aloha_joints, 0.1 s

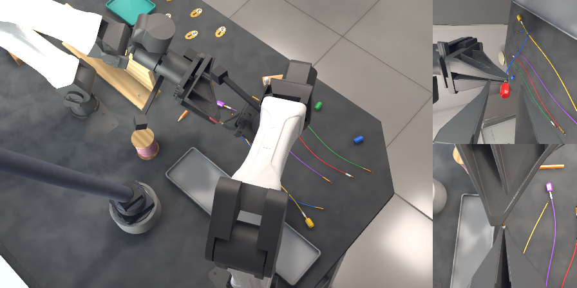R joints 33 -3 113 63 58 103, 232 -36 148, -20 49 -85, 92 38 0, 2. L joints 47 -27 151 -10 71 71, 220 -8 152, 36 -85 -38, 2 42 -91, 36. Camera -44 -473 1073, 22 40 -89, 77 -64 -9
[0.816, -0.474, 2.630, -0.170, 1.241, 1.247, 0.47, 0.581, -0.057, 1.976, 1.104, 1.019, 1.793, 0.03]

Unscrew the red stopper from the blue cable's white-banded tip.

[0.862, -0.477, 2.566, -0.105, 1.285, 0.821, 0.47, 0.581, -0.057, 1.976, 1.104, 1.019, 1.793, 0.00]
